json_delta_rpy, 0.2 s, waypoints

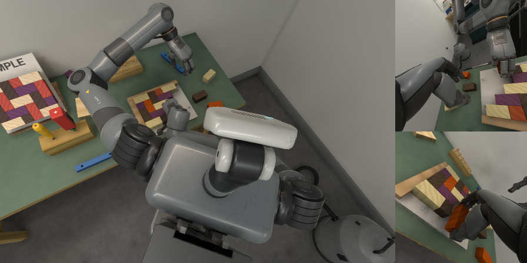R 362 227 75, 20 -14 -97, 68 74 3, 68, tips 17 5 124, 27 89 125, 6 90 125, -14 43 56. L 520 251 207, -1 -4 -100, 26 97 -4, 45, tips 17 -16 123, 26 -77 125, 6 -78 124, -13 -40 67. Base. Camera -48 62 905, 41 4 -91, 31 -95 10

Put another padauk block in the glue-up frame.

{"right": {"position": {"x": -0.8, "y": 0.6, "z": -24.5}, "grip": 0.55, "thumb": {"thumb_x": 0.5, "thumb_y": 6.5, "thumb_z": 0.0}, "index": {"index_x": 0.0, "index_y": -3.5, "index_z": 0.0}, "middle": {"middle_x": 0.0, "middle_y": -3.0, "middle_z": 0.0}, "ring": {"ring_x": 0.2, "ring_y": -0.4, "ring_z": 0.4}}, "left": {"position": {"x": -0.1, "y": 0.0, "z": 0.0}, "thumb": {"thumb_x": 0.2, "thumb_y": 0.2, "thumb_z": 0.0}, "index": {"index_x": -0.2, "index_y": -0.2, "index_z": 0.0}, "middle": {"middle_x": 0.0, "middle_y": -0.1, "middle_z": 0.0}, "ring": {"ring_x": -0.1, "ring_y": 0.0, "ring_z": -0.3}}, "base": {"forward": 0.1, "left": 0.0, "turn_left": 0.0}}
